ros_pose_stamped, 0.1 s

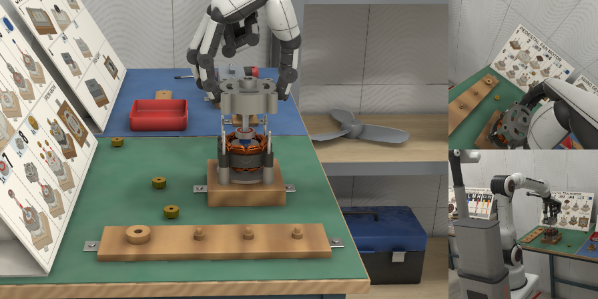R 608 -12 167, 0 0 -100, 100 -6 0, 75, tips 22 17 177, 34 113 178, 9 113 178, -14 61 79, -31 59 72. Camera 729 882 450, -9 -92 -39, -100 10 0
pose: {position: {x: 0.6079, y: -0.0117, z: 0.1669}, orientation: {x: -0.729, y: -0.684, z: 0.002, w: 0.001}}
gripper: {position: 0.0749}
thumb: {thumb_x: 0.0215, thumb_y: 0.0170, thumb_z: 0.1768}
index: {index_x: 0.0337, index_y: 0.1133, index_z: 0.1780}
middle: {middle_x: 0.0088, middle_y: 0.1131, middle_z: 0.1777}
ring: {ring_x: -0.0143, ring_y: 0.0610, ring_z: 0.0793}
little: {little_x: -0.0310, little_y: 0.0591, little_z: 0.0722}

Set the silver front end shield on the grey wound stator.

pose: {position: {x: 0.6091, y: -0.0114, z: 0.1662}, orientation: {x: -0.729, y: -0.684, z: 0.002, w: 0.001}}
gripper: {position: 0.0600}
thumb: {thumb_x: 0.0234, thumb_y: 0.0498, thumb_z: 0.1717}
index: {index_x: 0.0317, index_y: 0.0957, index_z: 0.1759}
middle: {middle_x: 0.0088, middle_y: 0.0976, middle_z: 0.1745}
ring: {ring_x: -0.0145, ring_y: 0.0614, ring_z: 0.0786}
little: {little_x: -0.0302, little_y: 0.0587, little_z: 0.0729}
